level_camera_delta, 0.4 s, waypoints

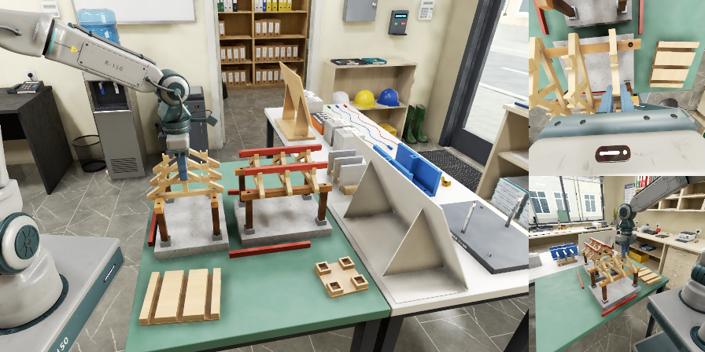R -207 412 746, 1 100 1, 19 1 -98, 12. Base. Camera 637, 0 49 87, 100 0 0

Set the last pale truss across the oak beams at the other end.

R500499500500500500526 B500500500
